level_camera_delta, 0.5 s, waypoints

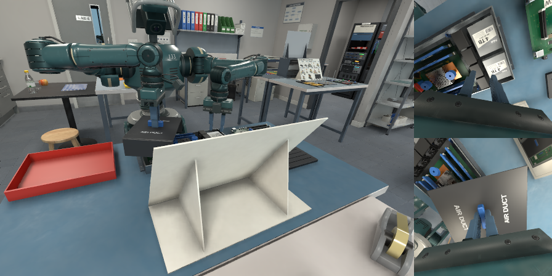R -158 252 608, 0 100 1, -2 1 -100, 11. L 55 319 744, 0 100 0, 98 0 -21, 33. Base. Camera 419, 2 44 90, 100 -5 0

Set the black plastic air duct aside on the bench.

R433505421500543500489 L418506486500531500500 B500500500
